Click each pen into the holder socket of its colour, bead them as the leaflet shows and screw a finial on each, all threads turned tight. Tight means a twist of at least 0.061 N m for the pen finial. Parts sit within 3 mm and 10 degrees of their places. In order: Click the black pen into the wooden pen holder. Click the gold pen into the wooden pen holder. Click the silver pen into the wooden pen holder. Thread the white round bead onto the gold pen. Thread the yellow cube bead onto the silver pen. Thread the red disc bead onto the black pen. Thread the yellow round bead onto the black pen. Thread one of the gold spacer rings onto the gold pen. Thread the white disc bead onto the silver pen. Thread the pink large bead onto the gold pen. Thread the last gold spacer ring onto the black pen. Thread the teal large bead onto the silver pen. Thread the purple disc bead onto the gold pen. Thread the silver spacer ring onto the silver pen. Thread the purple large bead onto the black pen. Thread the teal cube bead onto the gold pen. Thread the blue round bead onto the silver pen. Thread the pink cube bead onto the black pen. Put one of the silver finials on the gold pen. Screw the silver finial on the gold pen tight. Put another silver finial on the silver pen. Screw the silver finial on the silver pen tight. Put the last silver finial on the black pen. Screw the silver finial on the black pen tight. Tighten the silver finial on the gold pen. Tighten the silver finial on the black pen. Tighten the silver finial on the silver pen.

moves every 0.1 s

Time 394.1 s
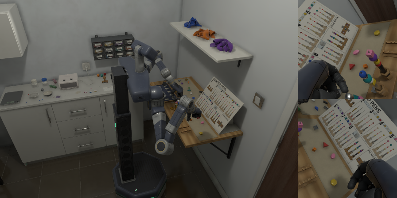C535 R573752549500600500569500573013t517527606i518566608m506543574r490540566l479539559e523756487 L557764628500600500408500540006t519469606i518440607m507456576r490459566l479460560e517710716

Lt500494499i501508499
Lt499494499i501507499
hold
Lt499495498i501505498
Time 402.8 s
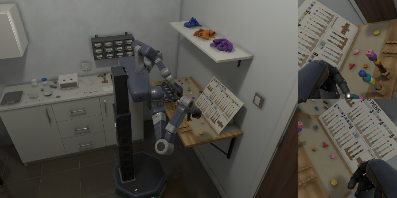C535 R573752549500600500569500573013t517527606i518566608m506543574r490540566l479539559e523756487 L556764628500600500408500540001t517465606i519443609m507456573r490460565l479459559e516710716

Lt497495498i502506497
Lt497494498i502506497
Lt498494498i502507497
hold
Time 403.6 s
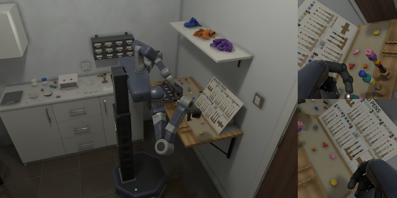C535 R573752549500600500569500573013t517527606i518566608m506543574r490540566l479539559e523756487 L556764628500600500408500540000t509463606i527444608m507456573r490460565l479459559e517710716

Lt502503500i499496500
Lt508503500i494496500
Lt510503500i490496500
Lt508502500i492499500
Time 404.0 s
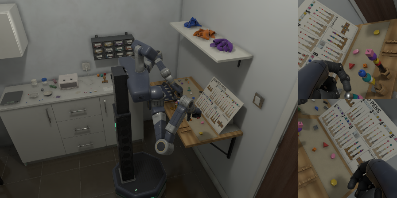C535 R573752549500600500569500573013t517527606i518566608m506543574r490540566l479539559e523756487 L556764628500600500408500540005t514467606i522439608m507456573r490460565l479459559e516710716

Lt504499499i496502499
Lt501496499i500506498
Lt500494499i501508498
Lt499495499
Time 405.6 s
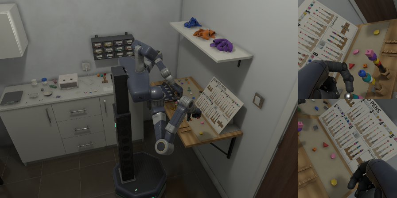C535 R573752549500600500569500573013t517527606i518566608m506543574r490540566l479539559e523756487 L556764628500600500408500540000t507465606i527443608m507456573r490460565l479459559e517710716

L499500500t506503500i496496500
Lt510503500i492496500
Lt510503500i492497500
Lt506500499i495501499
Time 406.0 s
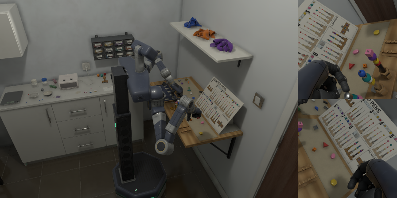C535 R573752549500600500569500573013t517527606i518566608m506543574r490540566l479539559e523756487 L556764628500600500408500540006t518468606i519439608m507456573r490460565l479459559e517710716

Lt502497499i498505499
Lt500494499i500508498
Lt499494499i501507498
Lt499495499
Lt498495498i501505498
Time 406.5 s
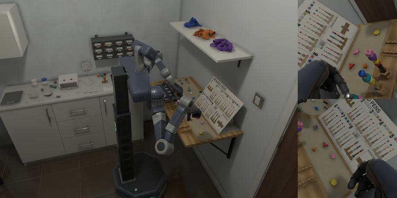C535 R573752549500600500569500573013t517527606i518566608m506543574r490540566l479539559e523756487 L556764628500600500408500540001t518465606i519443608m507456572r490460565l479459559e517710716

Lt498495498i502505498
Lt497495498
Lt497495498i503506498
Lt497494498i503507498
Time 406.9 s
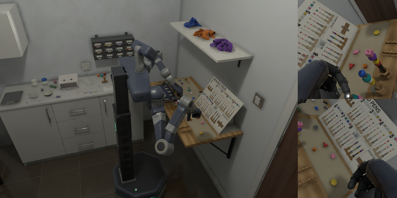C535 R573752549500600500569500573013t517527606i518566608m506543574r490540566l479539559e523756487 L556764628500600500408500540000t515465606i521443608m507456573r490460565l479459559e517710716

Lt498494498
Lt499493498
Lt498499500i501502499
Lt497501500i503500499
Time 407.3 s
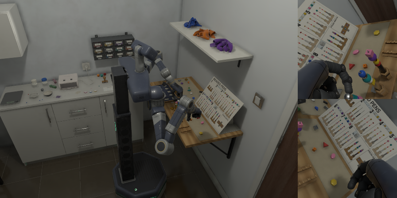C535 R573752549500600500569500573013t517527606i518566608m506543574r490540566l479539559e523756487 L556764628500600500408500540000t510463606i525445609m507456573r490460565l479459559e517710716

Lt496503500i503498499
Lt498503500i501497500
Lt503503500i497496500
Lt508503500i493495500
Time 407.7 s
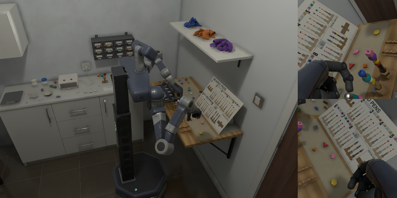C535 R573752549500600500569500573013t517527606i518566608m506543574r490540566l479539559e523756487 L556764628500600500408500540002t508466606i527442608m507456573r490460565l479459559e517710716

Lt510502500i491496500
Lt508501500i494499500
Lt504498499i497504499
Lt501495499i500507499
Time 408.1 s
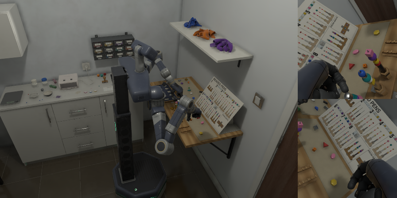C535 R573752549500600500569500573013t517527606i518566608m506543574r490540566l479539559e523756487 L556764628500600500408500540005t519468606i518440608m507456572r490460565l479459559e517710716

Lt500493498i501508498
Lt499495499
hold
Lt498495498i502505498
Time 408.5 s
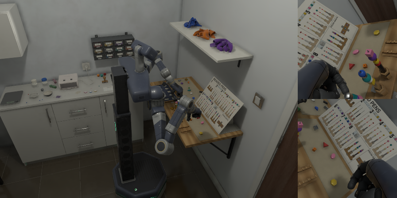C535 R573752549500600500569500573013t517527606i518566608m506543574r490540566l479539559e523756487 L556764628500600500408500540001t518465606i518443608m507456572r490460565l479459559e517710716

Lt497495498
Lt497495498i503506498
Lt497494498
Lt498494498i502507498
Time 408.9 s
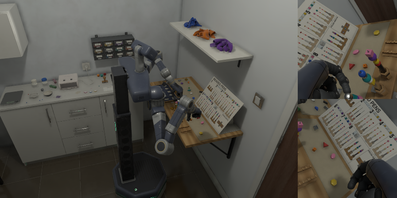C535 R573752549500600500569500573013t517527606i518566608m506543574r490540566l479539559e523756487 L556764628500600500408500540000t514465606i522443608m507456573r490460565l479459559e517710716

Lt498493498
Li500507497
Lt497500500i502501499
Lt497502500i504498499
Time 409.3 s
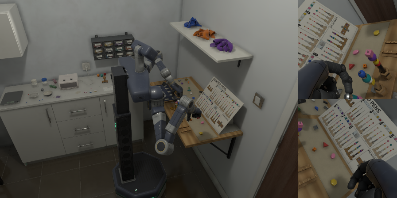C535 R573752549500600500569500573013t517527606i518566608m506543574r490540566l479539559e523756487 L556764627500600500408500540000t510463606i525445608m507456573r490460565l479459559e517710716

hold
Lt501503500i499496500
Lt506503500i494495500
Lt510503500i491496500
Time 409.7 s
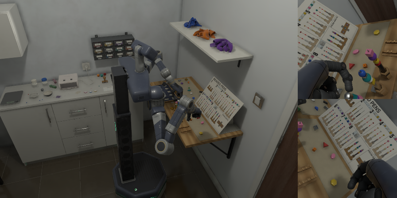C535 R573752549500600500569500573013t517527606i518566608m506543574r490540566l479539559e523756487 L556764628500600500408500540003t510466606i525441608m507456573r490460565l479459559e517710716

Lt509502500i493498500
Lt505499500i496502500
Lt502497499i499506499
Lt500494498i500508498
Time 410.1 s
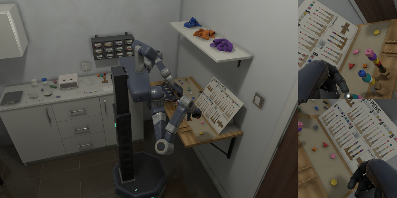C535 R573752549500600500569500573013t517527606i518566608m506543574r490540566l479539559e523756487 L556764628500600500408500540003t518467606i518441608m507456572r490460565l479459559e517710716

Lt499494498i501507498
hold
Lt498495498
Li502505498
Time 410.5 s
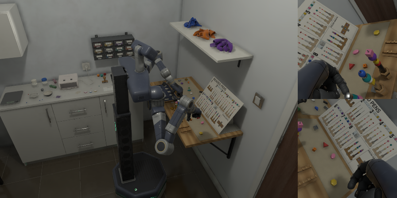C535 R573752549500600500569500573013t517527606i518566608m506543574r490540566l479539559e523756487 L556764628500600500408500540001t517465606i518443608m507456572r490460565l479459559e517710716

Lt497495498i503506498
Lt497494498i503506498
Li502506498
Lt498493498i501506497
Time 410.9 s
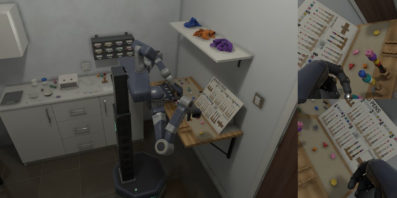C535 R573752549500600500569500573013t517527606i518566608m506543574r490540566l479539559e523756487 L556764628500600500408500540000t513464606i523444609m507456573r490460565l479459559e517710716

Li501506497
Lt497499500i502502499
Lt496502500i503499500
Li503498500
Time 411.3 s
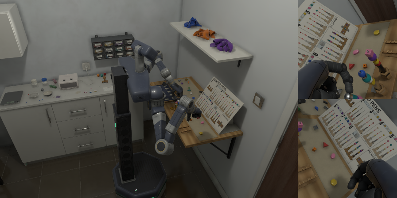C535 R573752549500600500569500573013t517527606i518566608m506543574r490540566l479539559e523756487 L556764628500600500408500540000t508464606i527444608m507456573r490460565l479459559e517710716

Lt499503500i501497500
Lt505503500i497496500
Lt509503500i492495500
Lt510502500i491497500
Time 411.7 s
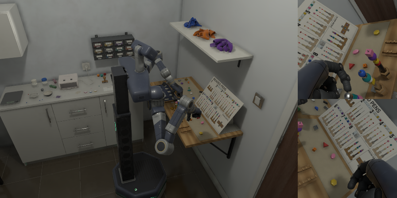C535 R573752549500600500569500573013t517527606i518566608m506543574r490540566l479539559e523756487 L556764628500600500408500540005t514468606i522439608m507456573r490460565l479459559e517710716

Li494500499
Lt503498499i498504499
Lt501495499i501507499
Lt500493499i501508499
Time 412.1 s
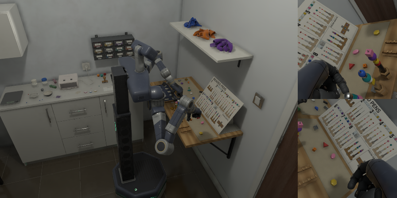C535 R573752549500600500569500573013t517527606i518566608m506543574r490540566l479539559e523756487 L556764628500600500408500540002t519466606i519443608m507456572r490460565l479459559e517710716

Lt499495499i501506498
Lt498495499
Lt498495498
Lt497495498i502505498
Lt497494498i503506498
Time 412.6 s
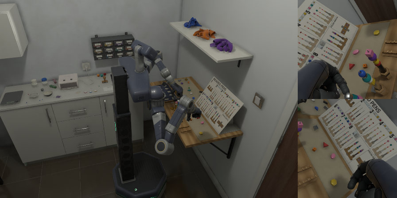C535 R573752549500600500569500573013t517527606i518566608m506543574r490540566l479539559e523756487 L556764628500600500408500540000t516465607i519443608m507456573r490460565l479459559e517710716

Lt497494498i503506498
Lt498494498i502506498
Lt499494498i501506497
Lt500494498i500506497
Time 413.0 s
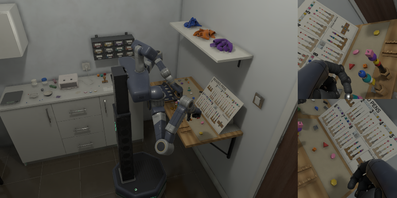C535 R573752549500600500569500573013t517527606i518566608m506543574r490540566l479539559e523756487 L556764628500600500408500540000t511464606i524445609m507456573r490460565l479459559e517710716

Lt497500500i503500500
Lt496502500i503498500
Lt497503500i502497500
Lt502503500i499496500
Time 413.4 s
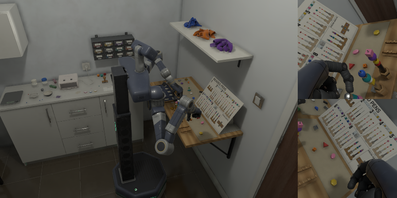C535 R573752549500600500569500573013t517527606i518566608m506543574r490540566l479539559e523756487 L556764628500600500408500540000t508465606i527443608m507456573r490460565l479459559e517710716

Lt507503500i494496500
Lt510503500i491496500
Lt509502499i493499499
Lt505499499i497502499
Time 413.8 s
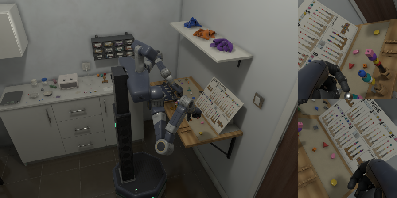C535 R573752549500600500569500573013t517527606i518566608m506543574r490540566l479539559e523756487 L556764628500600500408500540005t517468606i519439608m507456573r490460565l479459559e517710716

Lt502496499i500506498
Lt500494499i501508498
Lt499495499
Lt498495499
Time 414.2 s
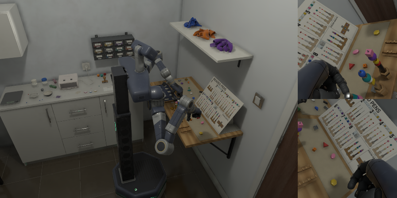C535 R573752549500600500569500573013t517527606i518566608m506543574r490540566l479539559e523756487 L556764628500600500408500540001t518466606i519443608m507456572r490460565l479459559e517710716

Li501505498
Lt498495498i502505498
Lt497495498
Lt497494498i503506498
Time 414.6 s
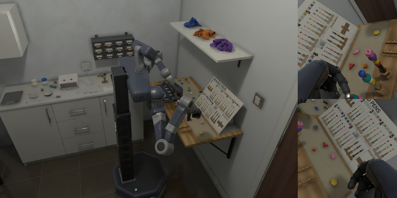C535 R573752549500600500569500573013t517527606i518566608m506543574r490540566l479539559e523756487 L556764628500600500408500540000t516465606i521443608m507456573r490460565l479459559e517710716

Lt497494498
Lt498494498i501507498
Li500506498
Lt497499500i502501500
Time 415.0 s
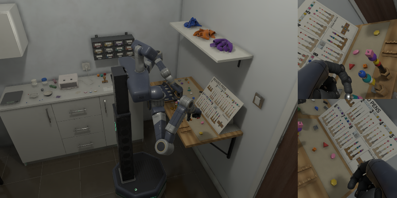C535 R573752549500600500569500573013t517527606i518566608m506543574r490540566l479539559e523756487 L556764627500600500408500540000t511464606i524445608m507456573r490460565l479459559e517710716

Lt496502500i503498500
Li503497500
Lt500503500i500496500
Lt506503500i496496500
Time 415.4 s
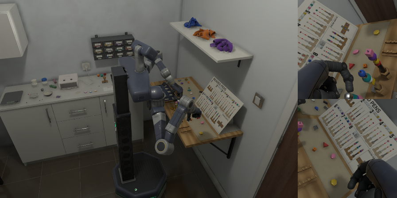C535 R573752549500600500569500573013t517527606i518566608m506543574r490540566l479539559e523756487 L556764628500600500408500540001t508466606i527442608m507456573r490460565l479459559e517710716

Lt510503500i492496500
Lt510502500i492498500
Lt506500499i495501499
Lt502497499i498505499
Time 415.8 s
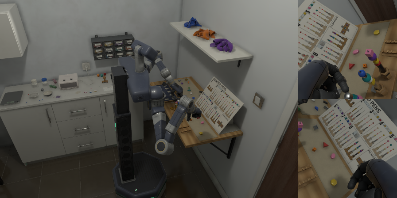C535 R573752549500600500569500573013t517527606i518566608m506543574r490540566l479539559e523756487 L556764628500600500408500540005t518468606i519439608m507456573r490460565l479459559e517710716

Lt500494499i501508498
Lt499494499i501507498
hold
Lt498495499i501505498
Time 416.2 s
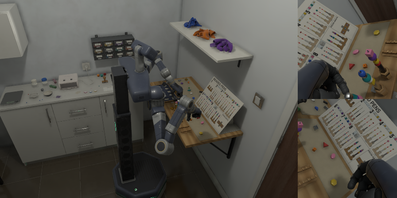C535 R573752549500600500569500573013t517527606i518566608m506543574r490540566l479539559e523756487 L556764628500600500408500540001t518465606i518443608m507456572r490460565l479459559e517710716

Li502505498
Lt497495498i503506498
Lt497495498
Lt497494498i502507498
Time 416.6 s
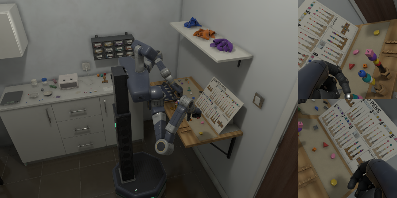C535 R573752549500600500569500573013t517527606i518566608m506543574r490540566l479539559e523756487 L556764628500600500408500540000t515465606i522444609m507456573r490460565l479459559e517710716

Li501507497
Lt499493498i501507497
Lt498498500i502502499
Lt497501500i503500499
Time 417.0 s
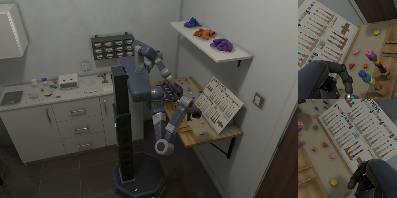C535 R573752549500600500569500573013t517527606i518566608m506543574r490540566l479539559e523756487 L556764628500600500408500540000t510463606i526445608m507456573r490460565l479459559e517710716

Lt496503500i503497500
Lt498503500i501497500
Lt503503500i497496500
Lt508503500i493496500
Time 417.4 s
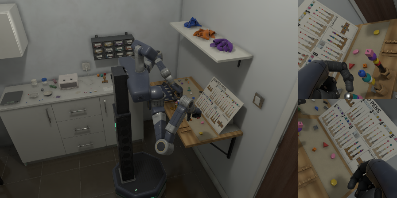C535 R573752549500600500569500573013t517527606i518566608m506543574r490540566l479539559e523756487 L556764628500600500408500540002t508466606i527442608m507456573r490460565l479459559e517710716

Lt510503500i491496500
Lt508501499i494499499
Lt504498499i497503499
Lt501495499i500507499
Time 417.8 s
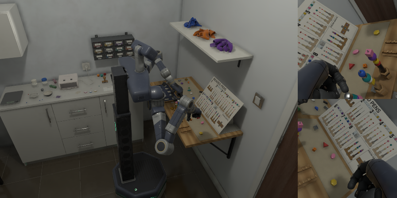C535 R573752549500600500569500573013t517527606i518566608m506543574r490540566l479539559e523756487 L556764628500600500408500540005t519468606i519440608m507456572r490460565l479459559e517710716

Lt500494499i501508499
Lt499495499
Li501505498
Lt498495498
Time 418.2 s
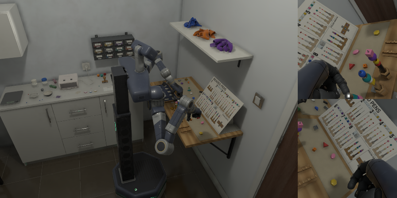C535 R573752549500600500569500573013t517527606i518566608m506543574r490540566l479539559e523756487 L556764628500600500408500540001t518466606i519443608m507456573r490460565l479459559e517710716

Lt497495498i502505497
Lt497494498
Lt497494498i503506497
Lt498494498
